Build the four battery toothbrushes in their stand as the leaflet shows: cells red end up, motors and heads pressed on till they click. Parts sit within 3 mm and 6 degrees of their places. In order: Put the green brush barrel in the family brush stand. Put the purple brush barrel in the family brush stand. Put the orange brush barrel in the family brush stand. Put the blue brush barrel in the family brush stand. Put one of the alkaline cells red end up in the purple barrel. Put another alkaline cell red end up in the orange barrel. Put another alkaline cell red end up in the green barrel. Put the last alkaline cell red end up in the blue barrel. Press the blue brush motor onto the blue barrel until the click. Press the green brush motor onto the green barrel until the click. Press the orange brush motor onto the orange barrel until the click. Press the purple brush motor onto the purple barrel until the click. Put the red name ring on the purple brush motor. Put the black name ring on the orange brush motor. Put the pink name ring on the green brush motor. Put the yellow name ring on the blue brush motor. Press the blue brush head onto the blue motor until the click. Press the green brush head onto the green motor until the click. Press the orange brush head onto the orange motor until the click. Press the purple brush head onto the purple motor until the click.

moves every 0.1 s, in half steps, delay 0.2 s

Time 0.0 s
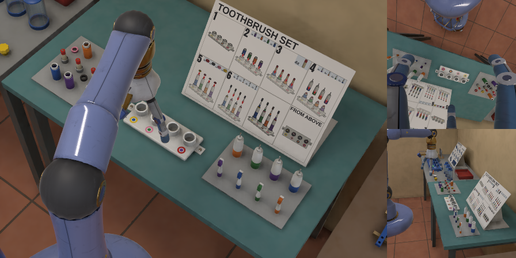C556 R480752432501600500433500574142t500418647i571541647m429541647e460691353

hold
B502503502
B506513507
B512525513
B517536520
B521545525
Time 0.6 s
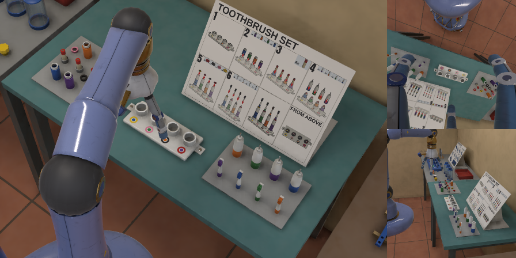C556 R476751438501600501431500573142t500418647i571541647m429541647e458691359

B524552528
B526557531
B526556531
B525554530
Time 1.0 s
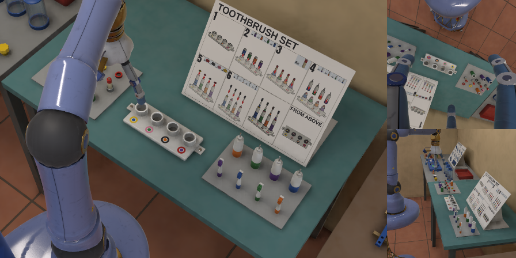C556 R460752462501600500425500567142t500418647i571541647m429541647e449691382

B522547526
B518540521
B513528515
B508516509
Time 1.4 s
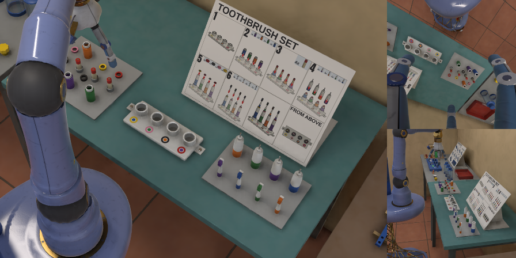C556 R443752485501600500421501561142t500418647i571541647m429541647e438691403

hold
hold
hold
hold
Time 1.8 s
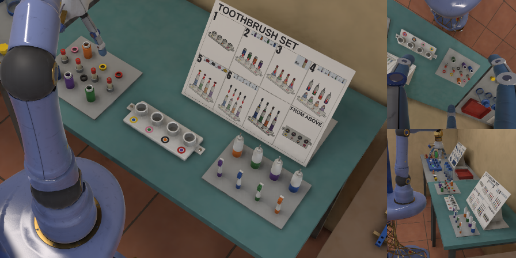C556 R440752488501600500420500559142t500418647i571541647m429541647e436691407

hold
hold
hold
hold
hold
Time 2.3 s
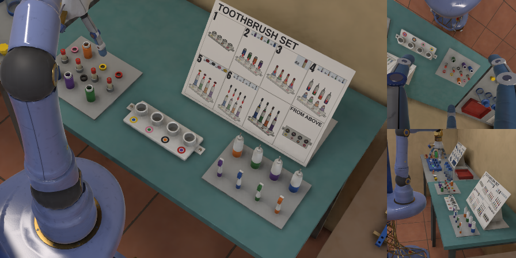C556 R440752488501600501420500559142t500418647i571541647m429541647e436691407

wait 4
R498492502t500503500i498499500m502499500
R496490508t500508500i493496500m507496500
R486504522500498500500t500512500i490494500m510494500
R476526536500496500500t500510500i491495500m509495500
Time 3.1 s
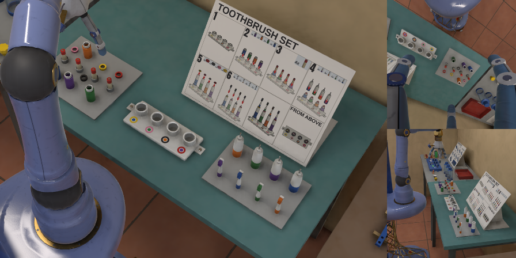C556 R440750489501600501420500559140t500422647i568539647m432539647e436691408

R469550550500494500500t500508500i491495500m509495500
R467566554500494500500t500506500i491495500m509495500
R467578554500494500500t500505500i491495500m509495500
R469584550502494500500t500506500i491495500m509495500
